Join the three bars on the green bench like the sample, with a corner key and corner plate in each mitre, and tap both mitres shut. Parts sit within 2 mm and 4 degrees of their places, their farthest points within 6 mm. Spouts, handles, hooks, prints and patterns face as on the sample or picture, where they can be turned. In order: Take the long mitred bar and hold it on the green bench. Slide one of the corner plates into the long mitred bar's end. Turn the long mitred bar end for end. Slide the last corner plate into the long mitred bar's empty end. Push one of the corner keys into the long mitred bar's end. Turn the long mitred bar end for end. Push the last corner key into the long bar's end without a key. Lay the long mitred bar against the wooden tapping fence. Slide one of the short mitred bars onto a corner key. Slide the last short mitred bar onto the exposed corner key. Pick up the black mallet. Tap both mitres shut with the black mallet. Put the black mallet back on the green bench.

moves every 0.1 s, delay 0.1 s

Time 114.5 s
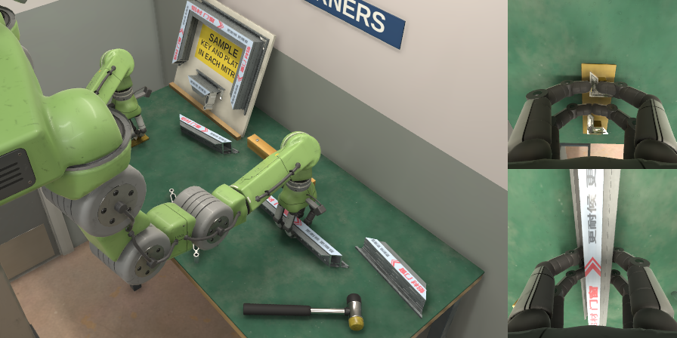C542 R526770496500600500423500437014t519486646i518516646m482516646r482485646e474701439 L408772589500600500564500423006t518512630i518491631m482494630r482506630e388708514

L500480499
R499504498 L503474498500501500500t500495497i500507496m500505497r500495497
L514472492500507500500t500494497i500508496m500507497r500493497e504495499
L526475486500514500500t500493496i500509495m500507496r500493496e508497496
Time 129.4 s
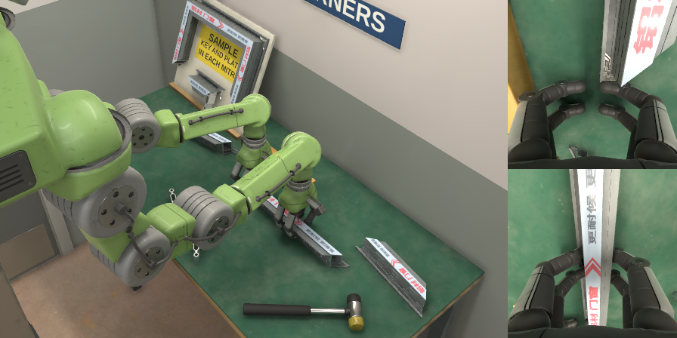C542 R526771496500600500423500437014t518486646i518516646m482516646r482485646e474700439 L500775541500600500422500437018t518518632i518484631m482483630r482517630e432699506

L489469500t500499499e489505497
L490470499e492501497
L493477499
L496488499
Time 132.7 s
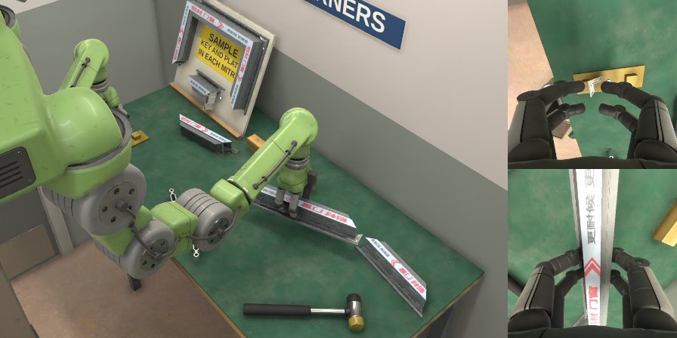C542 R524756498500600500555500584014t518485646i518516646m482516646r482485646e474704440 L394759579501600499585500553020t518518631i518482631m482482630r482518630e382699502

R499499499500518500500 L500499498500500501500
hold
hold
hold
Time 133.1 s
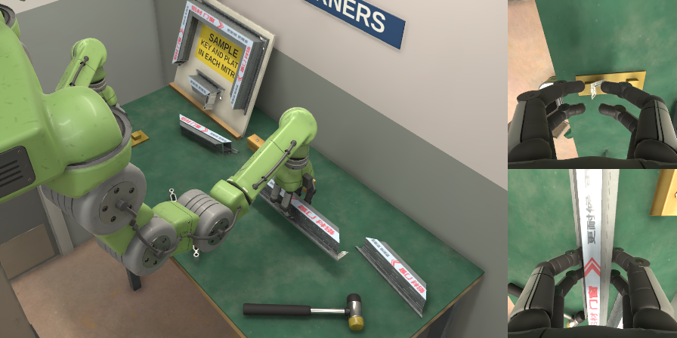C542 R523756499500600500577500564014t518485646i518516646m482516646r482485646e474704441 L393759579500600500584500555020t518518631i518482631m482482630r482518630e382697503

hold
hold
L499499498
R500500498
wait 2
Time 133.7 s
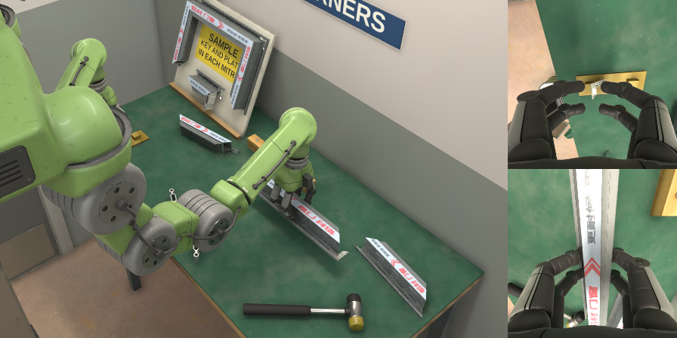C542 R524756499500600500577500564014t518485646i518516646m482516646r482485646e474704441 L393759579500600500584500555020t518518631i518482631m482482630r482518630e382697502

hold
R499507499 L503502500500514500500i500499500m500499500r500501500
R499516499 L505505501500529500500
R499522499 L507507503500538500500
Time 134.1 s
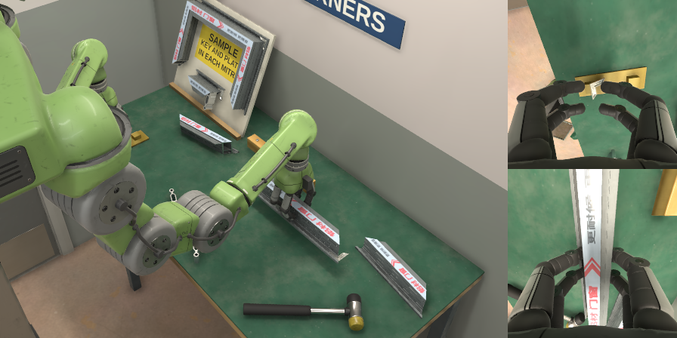C542 R523759499499600500577501564014t518485646i518516646m482516646r482485646e474705441 L394760579500600499590500543020t518518631i518482631m482482630r482518630e382697503

R500523499 L507507503501541499500
R500520499 L507508503501542499500
R500515498 L507507503500542500500
R499510498t501526487i499462477r499535480 L507507503500542500500
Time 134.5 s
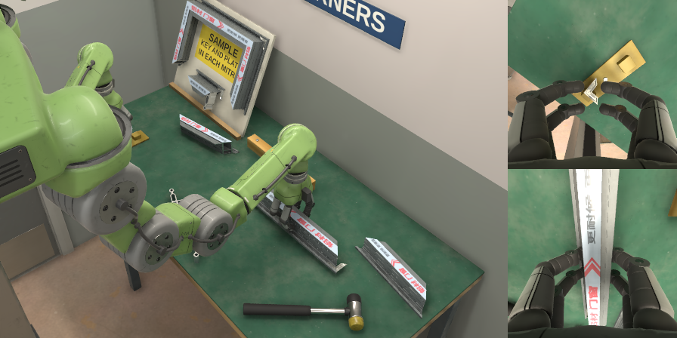C542 R523768499499600500577501564014t518485646i518516646m482516646r482485646e473707440 L397764581500600500599500483021t518518631i518481631m482482630r482518630e383700504

R499507498 L507507502500542500500
R499503499 L507507502501539500500
L506508502501534499500e502509504
Re500503501 L503509501500521499500e501509504
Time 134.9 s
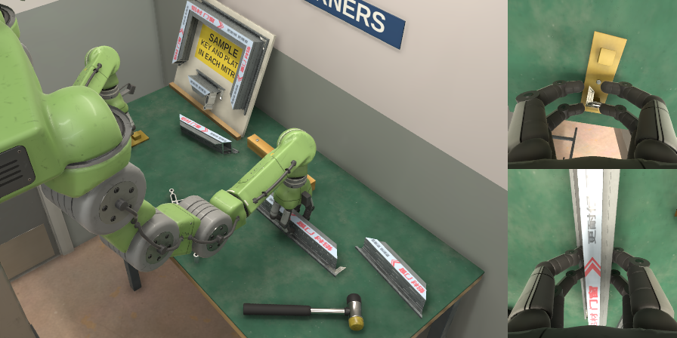C542 R523770499500600500577500564014t519486646i518516646m482516646r482485646e473708440 L400767583500600500572500431021t518518631i518481631m482482630r482518630e384703507

L501511500500508500500
L500511500
L500512498
L499509499
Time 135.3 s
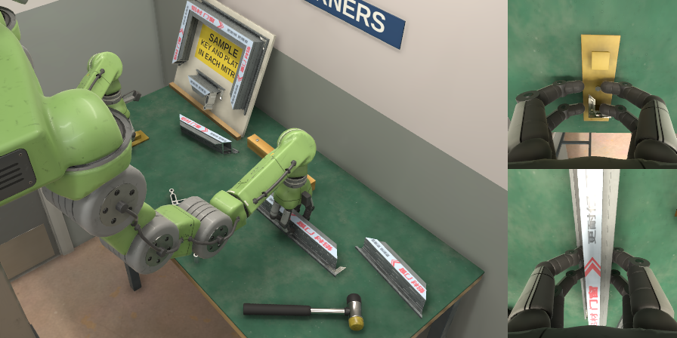C542 R523770499500600500577500564014t519486646i518516646m482516646r482485646e473709440 L401773583500600500563500422021t518518631i518481631m482482630r482518630e385706508

L500508499t500497500i500503500m500503500r500498500
L500504499t500495500i500505500m500505500r500495500
Lt500495500i500505500
Lt500496500i500505500m500505500r500495500
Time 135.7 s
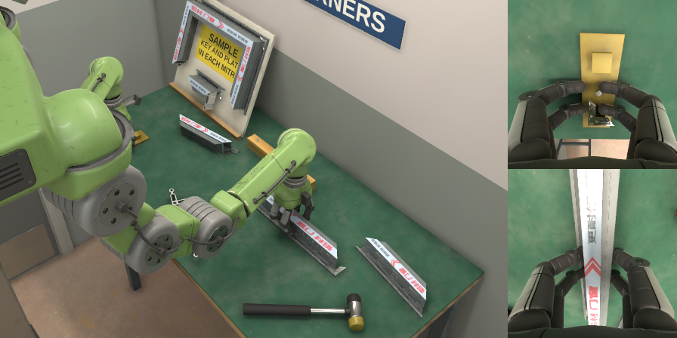C542 R523770499500600500577500564014t519486646i518516646m482516646r482485646e473709440 L401775583500600500563500422013t518514631i518485631m482485630r482515630e385707508

Lt500497500i500505500m500505500r500495500
Lt500497500i500505500m500505500r500495500
Lt500497500i500505500m500499500r500501500
Lt500496500i500506500m500499500r500501500
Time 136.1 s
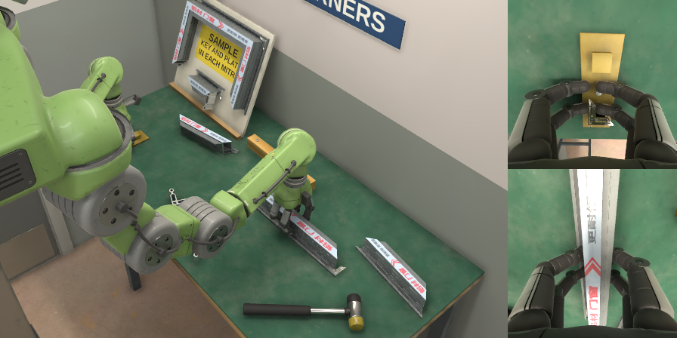C542 R523770499500600500577500564014t519486646i518516646m482516646r482485646e473709440 L401775583500600500563500422005t518510631i518490631m482488631r482512631e385707508

Lt500496499i500505499
Lt500496500
Lt500499499i500503498m500504498r500497498
Lt500499498i500504497m500505497r500495497
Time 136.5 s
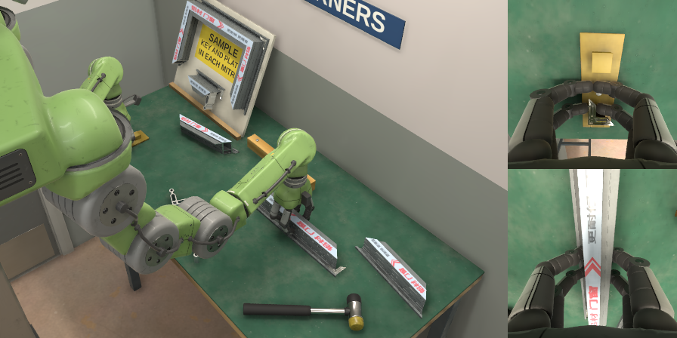C542 R523770499500600500577500564014t519486646i518516646m482516646r482485646e473709440 L401775583500600500563500423000t518507631i518494631m482487631r482513631e385707508

Lt500500498i500503498m500504498r500496498
Lt500499499i500504498m500504499r500496499
hold
hold
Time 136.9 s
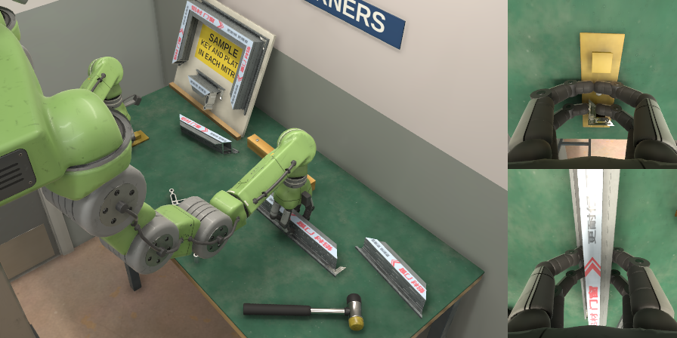C542 R523770499500600500577500564014t519486646i518516646m482516646r482485646e473709440 L401775583500600500563500423000t518508630i518495630m482489631r482512630e385707508

Lt500498499
hold
hold
L500491499
L501483498
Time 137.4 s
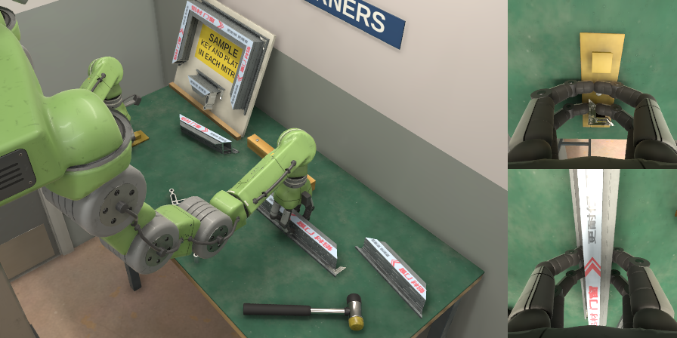C542 R523770499500600500577500564014t519486646i518516646m482516646r482485646e473709440 L401775583500600500563500423000t518508630i518495630m482489631r482512631e385707508

L505480496
L512484492
L525491487
L537497481t500499499i500502499
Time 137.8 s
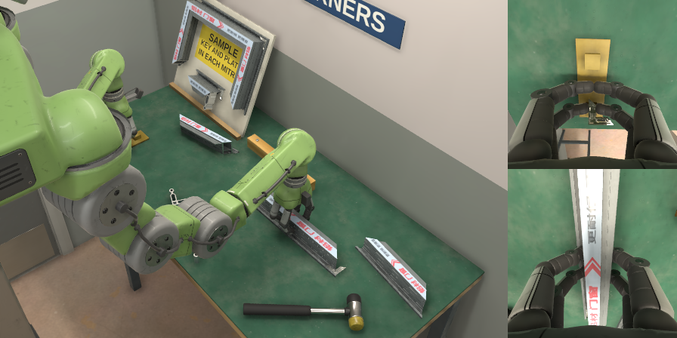C542 R523770499500600500577500564014t519486646i518516646m482516646r482485646e473709440 L404768581500600500563500423000t518508630i518495630m482489631r482512631e385705506

L543499478
L544500477
L538502480
L529507483
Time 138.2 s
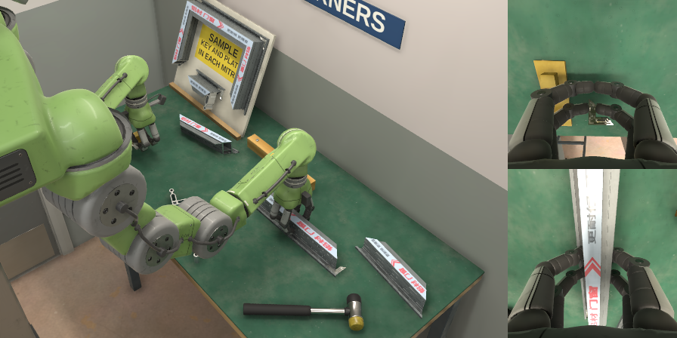C542 R524770499500600500577500564014t519486646i518516646m482516646r482485646e473709440 L424768571500600500563501423000t518508630i518495630m482489631r482512631e390704502

L516515490
L506519496
L501516499
L499510500m500503498
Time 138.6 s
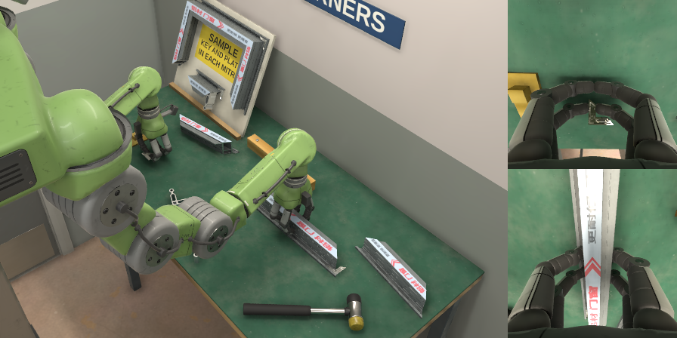C542 R523770499500600500577500564014t519486646i518516646m482516646r482485646e473709440 L429775569500600500563500423000t518508630i518495630m482489631r482512631e391705502

L499505499t500501500i500498500m500501499r500499499
Lt500507500i500491500m500497499r500503499
Lt500510501i500487501m500494500r500506500
Li500489500m500494500
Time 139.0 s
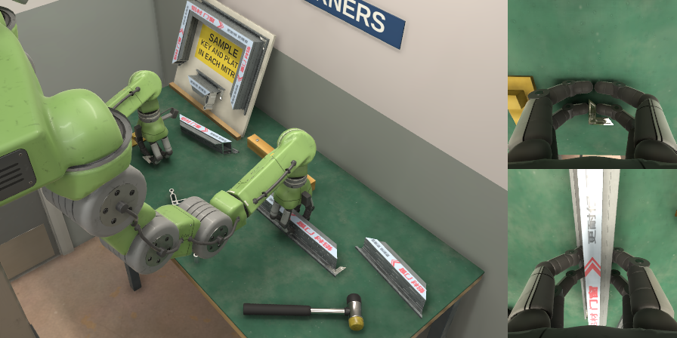C542 R523770499500600500577500564014t519486646i518516646m482516646r482485646e473709440 L429777569500600500563500423005t518512630i518491630m482487630r482514630e391706502

Lt500504500i500494500
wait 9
Ri500463478m500464479r500536479
hold
hold
L499489499
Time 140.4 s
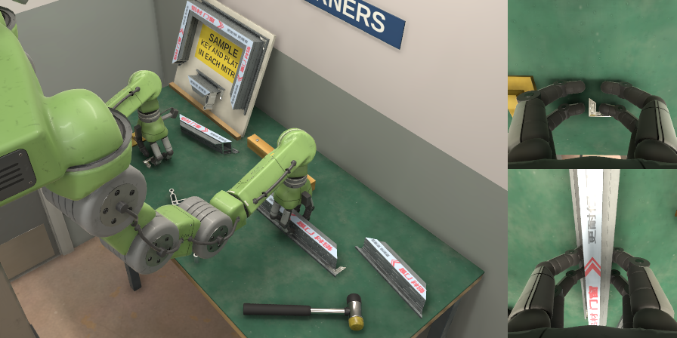C542 R523770499500600500577500564014t519486646i518516646m482516646r482485646e473709440 L429777569500600500563500423020t518518630i518482630m482482631r482518631e391706502

L500478499
L500469499e500492501
L500465499500503500500e501492501
L498467499500515500500
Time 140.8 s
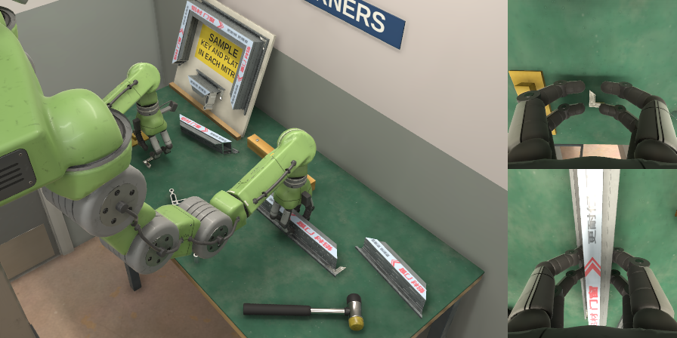C542 R523770499500600500577500564014t519486646i518516646m482516646r482485646e473709440 L429769569500600500563500423020t518518630i518482630m482482631r482518631e391704501

L498473499500529500500
L498484498499539500500
L497494497499544501500
L497499498500546501500
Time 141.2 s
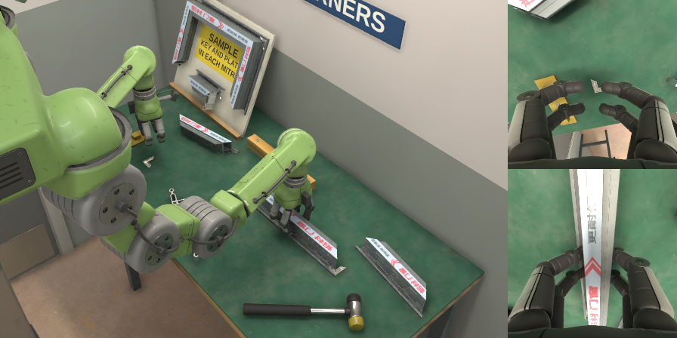C542 R523770499500600500577500564014t519486646i518516646m482516646r482485646e473708440 L428757569501600500522500402020t518518630i518482630m482482631r482518631e391702501

L497500498500546500500
Re500499500 L497499498500546500500e500509501
L498499498500546500500
L498500498500546500500
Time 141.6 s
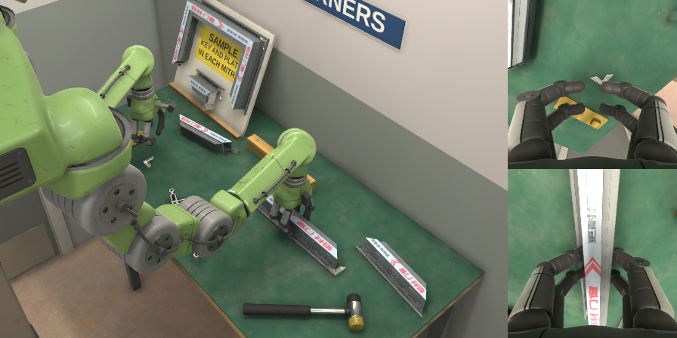C542 R523770499500600500577500564014t519486646i518516646m482516646r482485646e473708440 L427757568500600500463500407020t518518630i518482630m482482631r482518631e390705501

L497500497500546500500
L497499497500546500500
L497499498500547500500
L497500498500546500500
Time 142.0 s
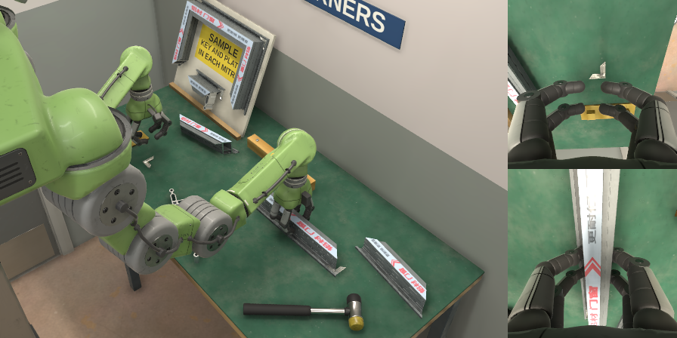C542 R523770499500600500577500564014t519486646i518516646m482516646r482485646e473708440 L426757568500600500412500452020t518518630i518482630m482482631r482518631e390707500

L497499498500546501500
Re500499500 L497499498500546501500e501509502
L497500497500547500500
L497499498500547500500
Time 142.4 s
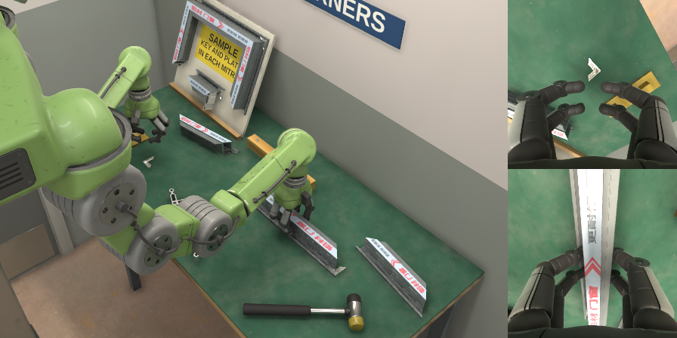C542 R523770499500600500577500564014t519486646i518516646m482516646r482485646e473708440 L425758567500600500402500518020t518518630i518482630m482482631r482518631e390710500

L498499498500546500500
L498500498500546500500
L497500497500546500500
L497499497500546500500
